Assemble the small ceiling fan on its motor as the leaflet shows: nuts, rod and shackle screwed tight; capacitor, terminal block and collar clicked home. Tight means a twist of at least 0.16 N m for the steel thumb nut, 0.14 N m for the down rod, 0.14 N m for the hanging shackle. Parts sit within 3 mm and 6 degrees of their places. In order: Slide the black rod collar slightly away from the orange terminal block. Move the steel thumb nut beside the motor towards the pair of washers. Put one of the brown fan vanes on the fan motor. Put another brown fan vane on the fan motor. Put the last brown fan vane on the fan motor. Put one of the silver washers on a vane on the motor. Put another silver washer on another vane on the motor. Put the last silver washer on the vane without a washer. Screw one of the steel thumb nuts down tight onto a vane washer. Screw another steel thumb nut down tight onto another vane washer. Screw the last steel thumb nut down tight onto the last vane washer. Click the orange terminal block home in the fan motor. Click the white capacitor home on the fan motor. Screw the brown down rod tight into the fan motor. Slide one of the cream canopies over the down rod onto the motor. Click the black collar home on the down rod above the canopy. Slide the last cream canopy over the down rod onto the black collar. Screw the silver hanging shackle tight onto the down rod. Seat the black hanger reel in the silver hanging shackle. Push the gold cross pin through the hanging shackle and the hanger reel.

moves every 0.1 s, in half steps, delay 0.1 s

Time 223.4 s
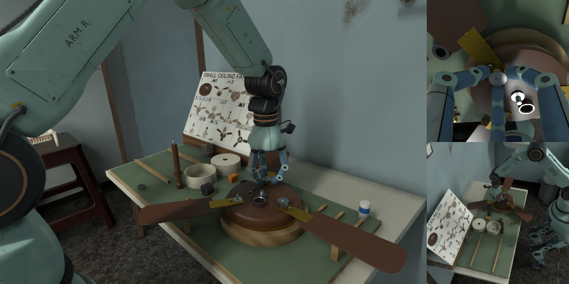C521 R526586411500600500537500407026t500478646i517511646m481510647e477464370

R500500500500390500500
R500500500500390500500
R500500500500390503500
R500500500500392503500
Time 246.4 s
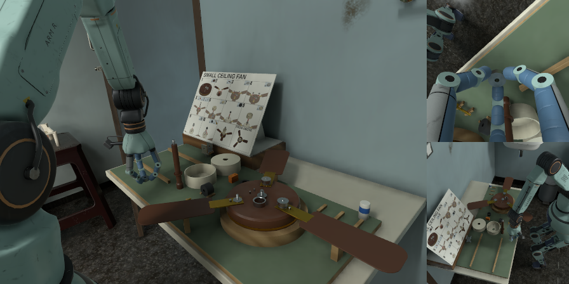C521 R441588433500600501538499592020t500481646i514509646m484509646e442455379

R574454431499414502500t500510495i488492493m513492493
R570458433497414500500
R567460436498416499500
R565460439498414499500
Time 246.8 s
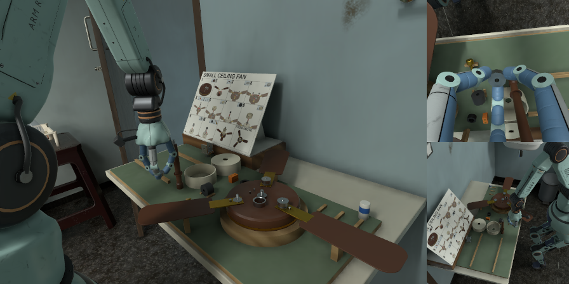C521 R456579418499600501476499597020t500481646i514508646m484509646e446446364

R566460437498414499500
R567462439498414499500
R573470441500416500500
R581480444498416499500
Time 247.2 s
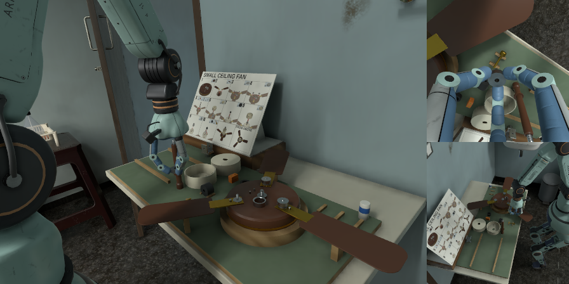C521 R471570405499600501423499563019t500481646i514508646m484509646e446442352

R594500453498414499500
R601518463498416499500
R601536476498422499500
R590546488498434499500
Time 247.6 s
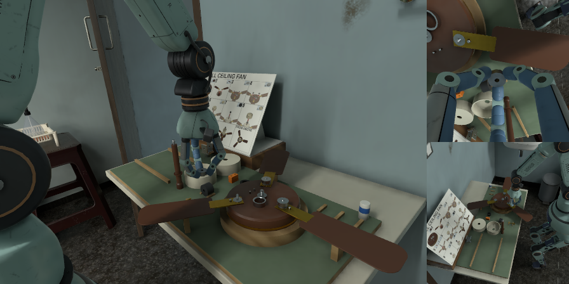C521 R493573395499600500400499499019t500481646i514508646m484509646e454444354

R575544493498450499500
R555534496501468498500
R530518498501484498500
R510506500
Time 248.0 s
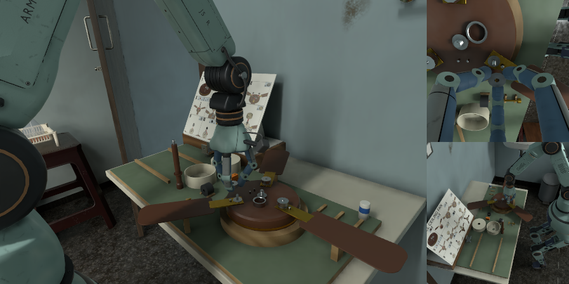C521 R505580394499600500404499473019t500481646i514508646m484509646e464450359

Rt500509497i491494495m510493495
Rt500507497i493495496m508494496
hold
R498504499
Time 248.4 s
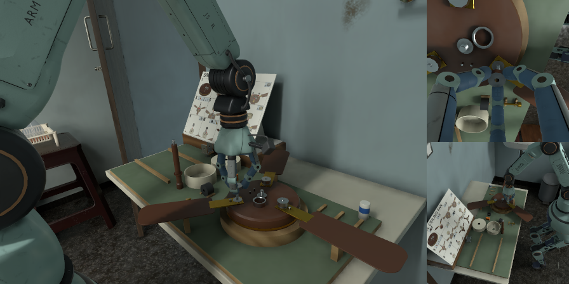C521 R506580394499600500404499473020t500481646i515508646m484509646e464450359

R500506497
R501508498
R501510498
R500510500
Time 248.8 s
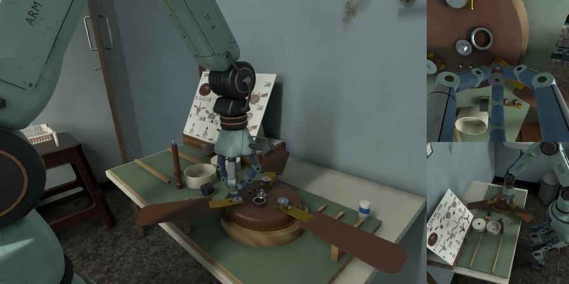C521 R506582394499600500404499473020t500481646i515508646m484509646e465451360

R500510500
R500510500
R498510499
R500510500
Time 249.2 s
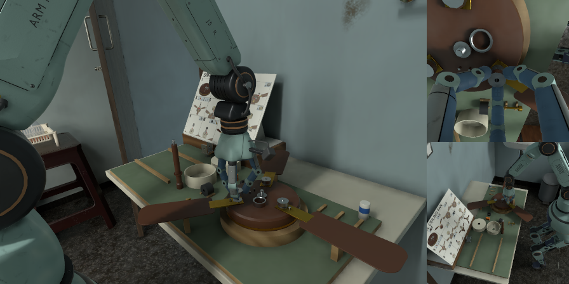C521 R506584394499600500404499473020t500481646i515508646m484509646e466452361

R500508500
R500504500
R500502500
hold
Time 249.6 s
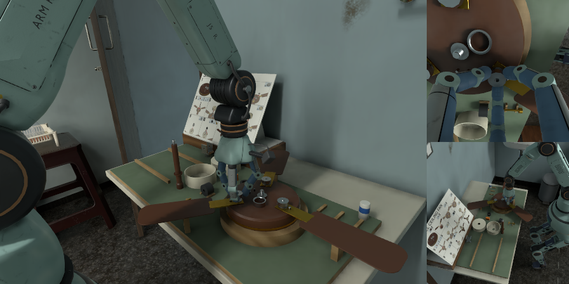C521 R505585394499600500404499473020t500481646i515508646m484509646e466452361

hold
R500500500498544499500
R500500500498588499500
R500500500500606500500
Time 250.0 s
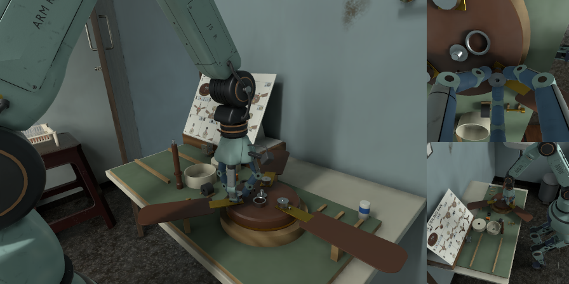C521 R505585394500600500400500504020t500481646i515508646m484510646e466452361

R500498500500608500500
R499498502500610500500t500508497i490494496m509492495
R499500502498608499500i490494495
R499500502498608499500i490495495
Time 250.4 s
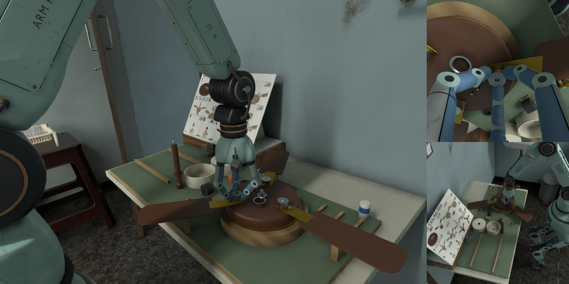C521 R505585394500600500434500575020t500481646i515508646m484509646e466452361

R499500502500608500500t500509496
R500500500500606500500
R500498500500608500500
R499498502500608500500
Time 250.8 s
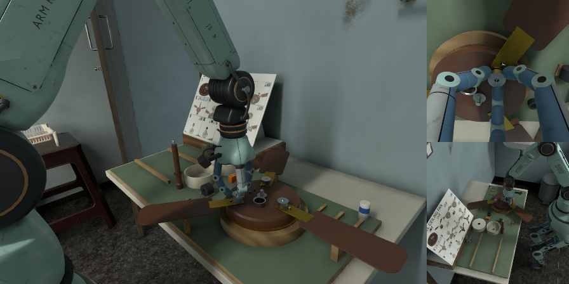C521 R505585394500600500499500600020t500481646i515508646m484509646e466452361

R499500502500606500500
R499500502500608500500
R499498502500608500500
R499498502500608500500
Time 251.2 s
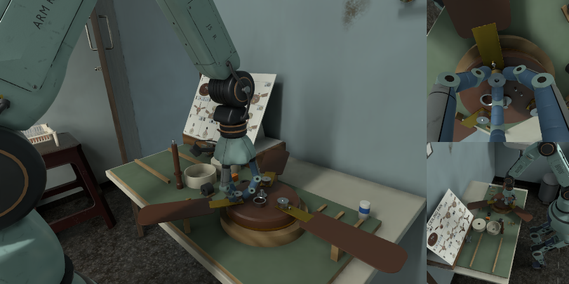C521 R505585394500600500578500563020t500481646i514508646m483509646e466452361

R502498501500610500500
R502498501498608499500i492494496
R500498500498608499500
R500498500500608500500
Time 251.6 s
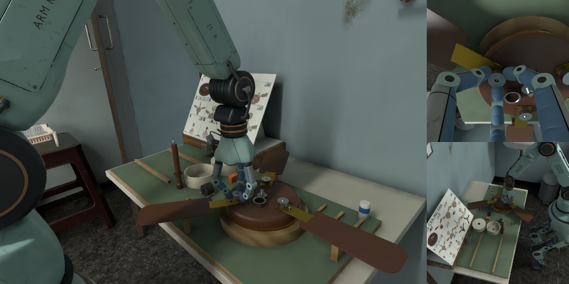C521 R506585394500600500600500497020t500482646i514508646m483509646e466452362

R502498501500608500500
R502498501500608500500
R500498500498608499500
R500498500498608499500
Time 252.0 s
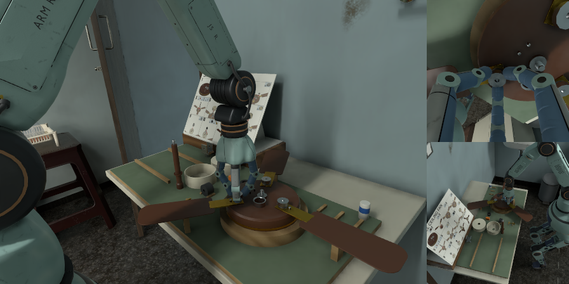C521 R506585394500600500566500425020t500482646i514508646m483509646e466453362

R500498500501608498500
R500498500501608498500
R500498500498608499500
R500498500498608499500
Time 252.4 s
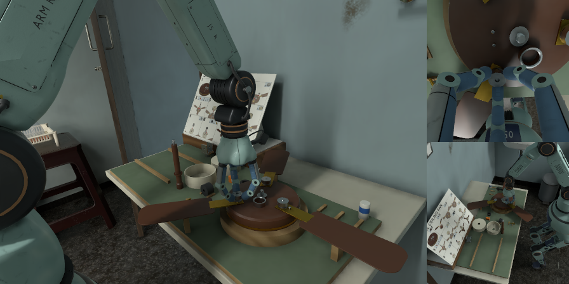C521 R506585394500600500492500400020t500482646i515508646m483510646e466452361

R500498500500602500500
R500498500500562500500
R502498501500522500500
hold
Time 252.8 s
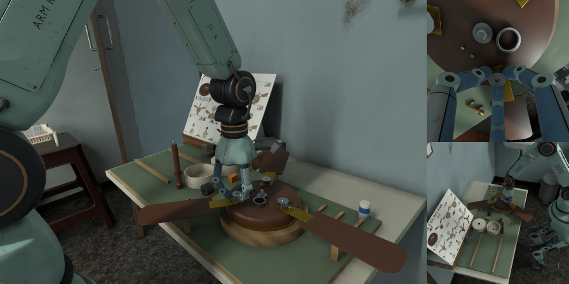C521 R506585394500600500438500421020t500482646i515508646m483510646e466452361

hold
R500500500
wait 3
R500498500500490500500t500505498i495496497m506495497
R502498501500472500500t500501500i499499500m501499500
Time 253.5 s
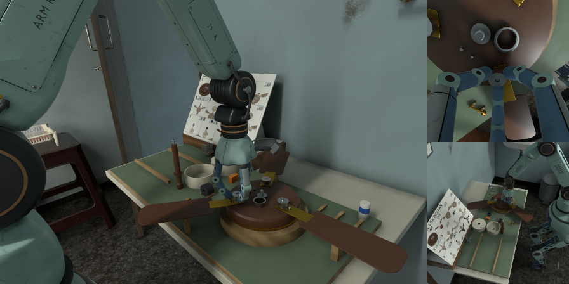C521 R506585394500600500439500421020t500482646i515509646m483510646e466452361

R499498502500438500500t500498500i502501500m499501500
R497498503500408500500t500497500i503501500m498502500
R499500502500394500500
R500500500502392501500t500499500m499501500
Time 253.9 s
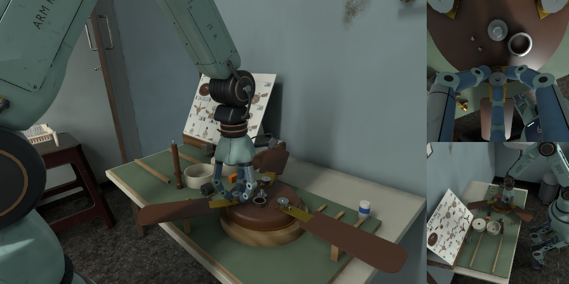C521 R506585394500600500486500401025t500479646i517511647m482511646e466452361

R500500500502390501500
R500500500500390500500i502501500
R500500500500390500500
R500500500502390501500
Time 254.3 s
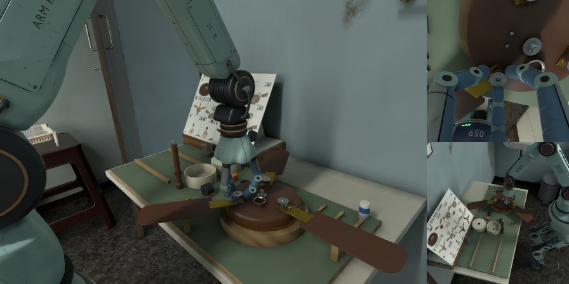C521 R506585394501600500570499429027t500478646i519511647m481511646e466452361

R500500500502390501500t500499500m499500500
R500500500500392500500
R500500500500390500500
R500500500500392500500
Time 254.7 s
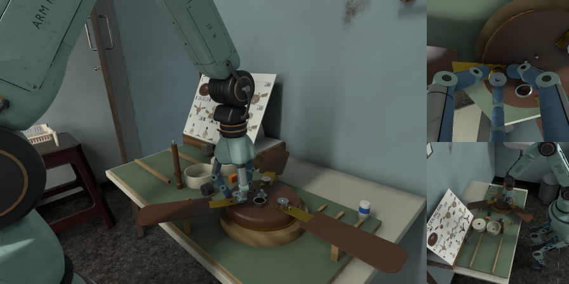C521 R506585394501600500600499493029t500478646i519511647m480511647e466452361

R500500500500392500500
R500500500500390503500
R500500500500390503500
R500500500500390500500
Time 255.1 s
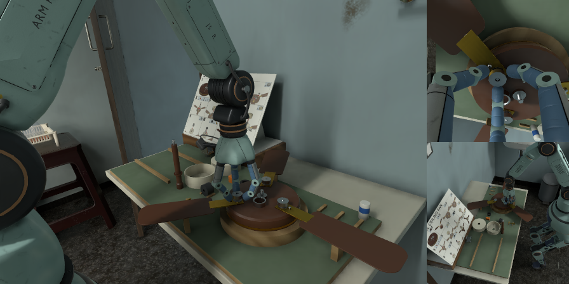C521 R506585394500600500574500568029t500478646i520511647m480511647e466452361

R500500500500390500500
R500500500500390500500
R500500500502390501500
R500500500502392501500
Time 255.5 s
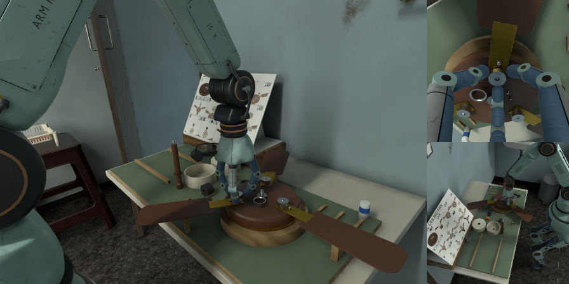C521 R506585394500600500500500600029t500478646i520511647m480511647e466452361

R500500500500392500500
R500500500500390500500
R500500500500390500500
R500500500500392500500
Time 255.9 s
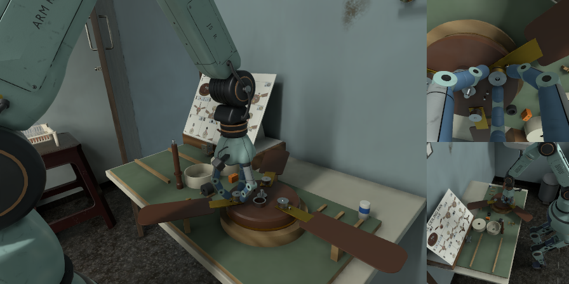C521 R506585394500600500421500561029t500478646i520511647m480511647e466452361

R500500500500390500500
R500500500500392500500
R500500500502392501500
R500500500502398501500
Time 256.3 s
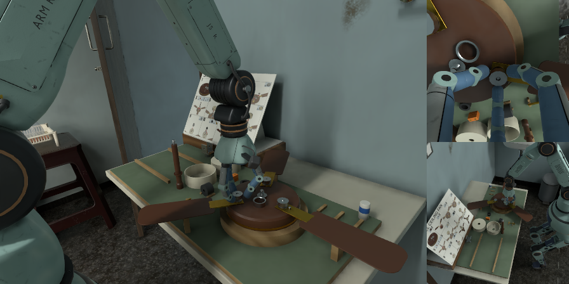C521 R506585394500600500400500494029t500478646i520511647m480511647e466452361

R500500500500436500500
R500500500500476500500
hold
hold
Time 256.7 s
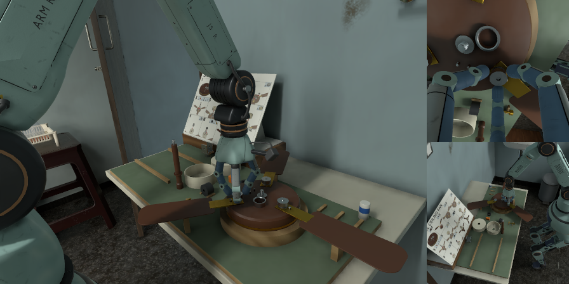C521 R506585394500600500410500456029t500478646i520511647m480511647e466452361

R498500499500502500500t500504500i495497500m504498500
R498500499500506500500
R498500499500510500500t500504500m504498500
R498500499500518500500t500499500i499500500m504498500
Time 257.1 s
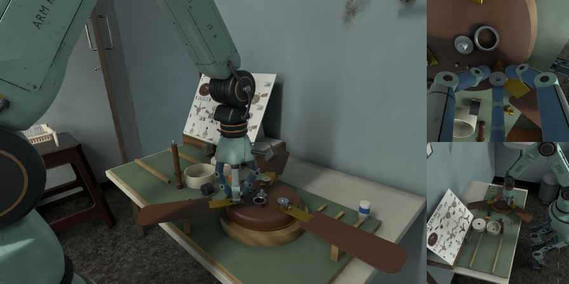C521 R505585394500600500408500460023t500480647i517510647m483510647e466452361

R500500500498552499500t500502499i496498498m503498499
R500500500498590499500t500506498i492496497m506496497
R500500500500606500500t500509496i489494494m509493494
R500500500500610500500t500509496i487494494m510493494
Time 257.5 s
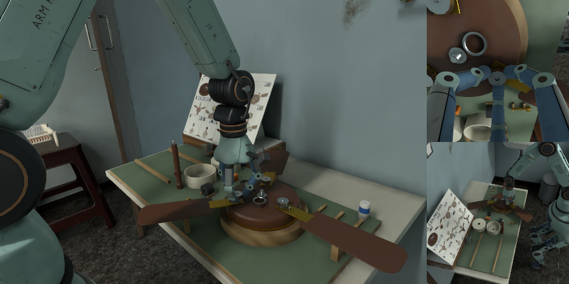C521 R505585394500600500400500505021t500481646i516508647m484510647e466452361

R500500500500612500500
R500500500498610499500t500508497
R500500500498608499500m510493495
R500498500500610500500
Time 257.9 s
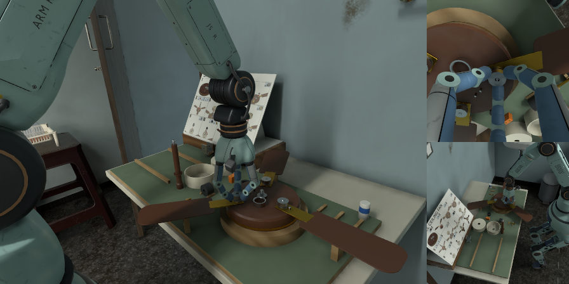C521 R505585394500600500436500577020t500481646i515508647m484509646e466452361

R500498500500610500500
R500500500500610500500
R500500500500610500500
R501498498500612500500
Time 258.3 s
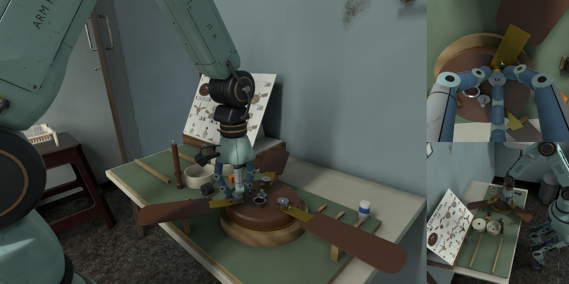C521 R505585394500600500513500599020t500481646i515509647m484509646e466452361

R500498497498610499500
R498500499498610499500
R500500500500610500500
R500498500500610500500
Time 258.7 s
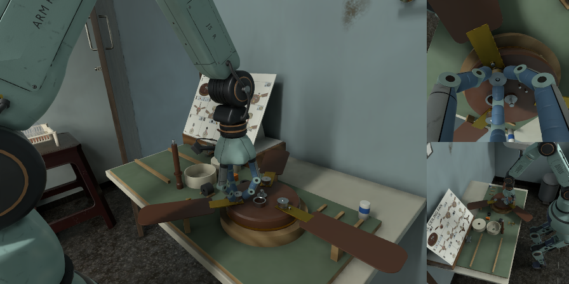C521 R505585394500600500582500558020t500482646i516509647m484510647e466452361

R498498499500608500500
R498500499498608499500
R498500499498610499500
R498498499500610500500
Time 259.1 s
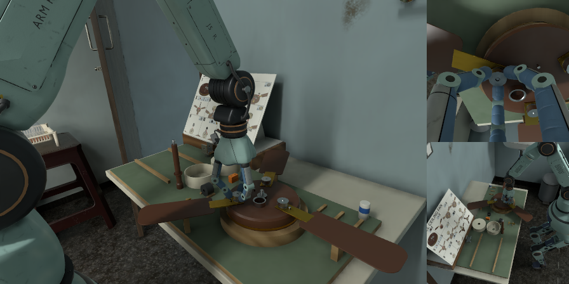C521 R506585394500600500598500480020t500482646i516509647m484510647e466452361

R498498499500612500500t500507497i488495494m510491494
R498500499500610500500
R498500499498610499500
R498498499498610499500
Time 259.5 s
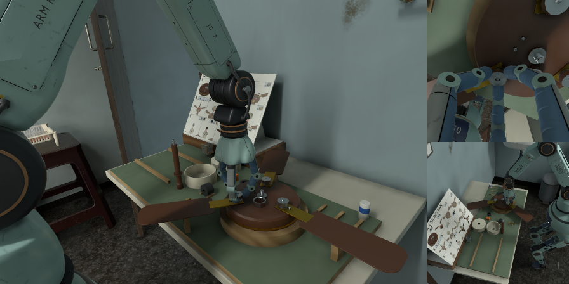C521 R506585394500600500543500409020t500482646i516509647m484509646e466452361

R497498500500610500500
R497498500500610500500
R497498500498610499500
R499498502498602499500
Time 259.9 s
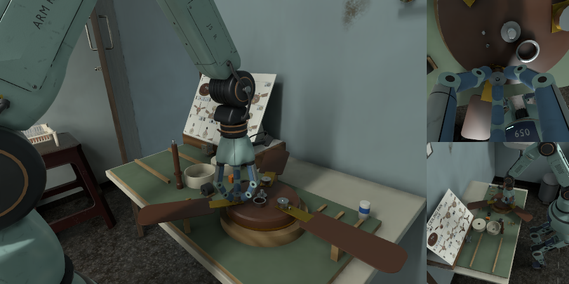C521 R506585394500600500472500404020t500481646i516509647m484509646e466452361

R499498502500564500500
R500498500500522500500
R500498500500504500500m510493495
Rt500506497i490496495m509494495
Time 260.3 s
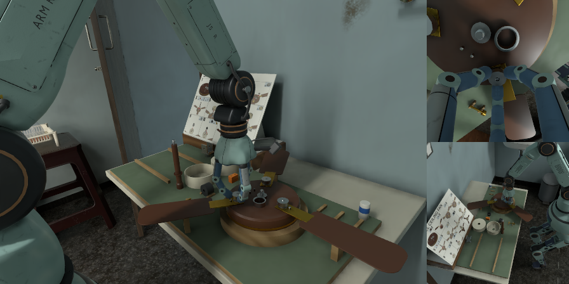C521 R506585394500600500438500422020t500481646i515509647m484509646e466452361

R499498502500498500500t500504498i493498497m505497497
R499498502500488500500t500501499i498499499m502499499
R499498502500472500500t500499500i501500500m499500500
R499498502500440500500t500497500i502501500m497501500
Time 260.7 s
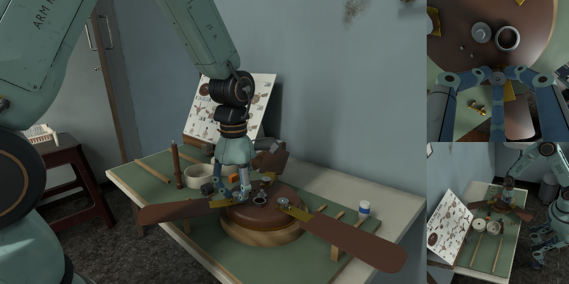C521 R505585394500600500446500416023t500480646i517510647m483509647e466452361

R500500500502408501500t500497500i502501500
R500500500502394501500
R500500500500392500500t500499500m499501500
R500500500500390500500t500501500
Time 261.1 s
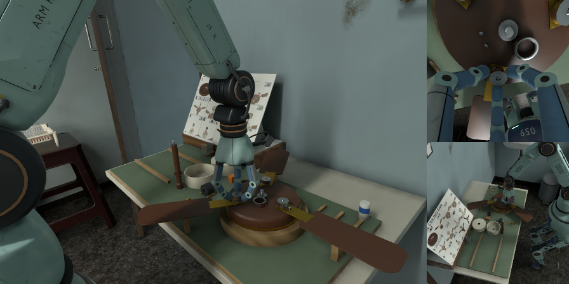C521 R505585394500600500507500400027t500478646i518511647m481510646e466452361

R500500500500390500500t500500501i501500499
R500500500502390501500m500501500
R500500500502392501500t500499500
R503500500500390500500
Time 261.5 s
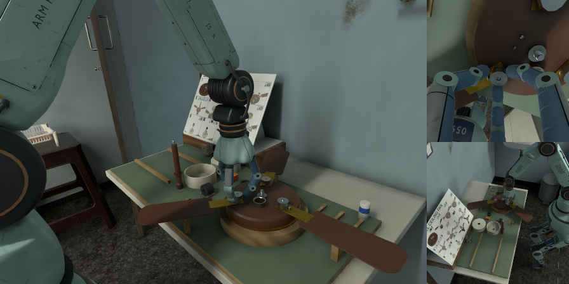C521 R505585394500600500577500437028t500478647i519511646m481511646e466452361

R502500501500390500500
R500500500500392500500
R500500500500390500500
R500500500499390502500
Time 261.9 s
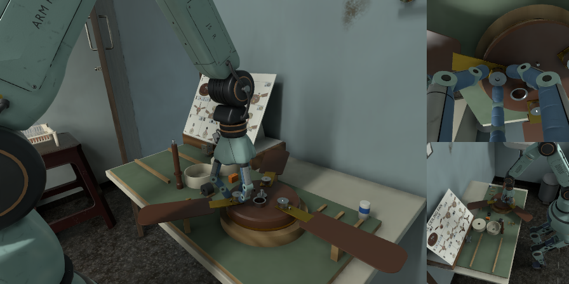C521 R506585394501600500597499524029t500477646i519511646m481511646e466452361

R500500500500390503500
R500500500502390501500
R500500500500390500500
R500500500500392500500
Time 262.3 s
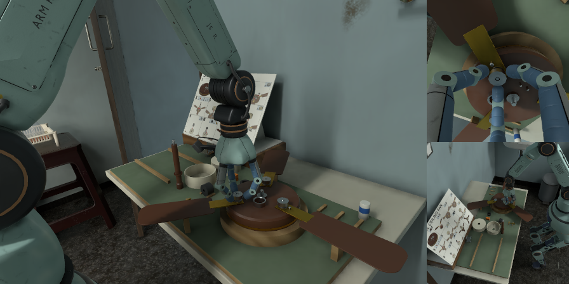C521 R506585394500600501558499582029t500477646i519511646m481511646e466452361

R500500500500390500500
R500500500500392500500
R500500500502392501500
R500500500500390503500
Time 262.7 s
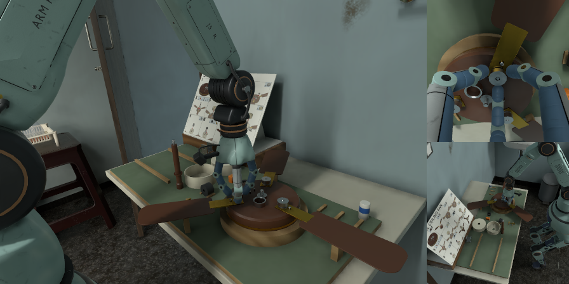C521 R506585394500600500480500598029t500477646i519511646m481511646e466452361

R500500500500390500500
R499500502500392500500
R500500500500390500500
R500500500500390500500
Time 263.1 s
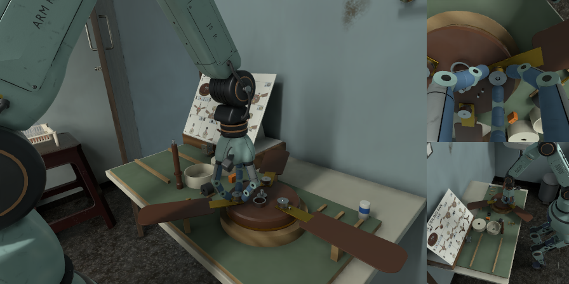C521 R505585394500600500414500552029t500477646i519511646m481511646e466452361

R500500500500390500500
R498500499502390501500
R500500500502400501500
R500500500500436500500
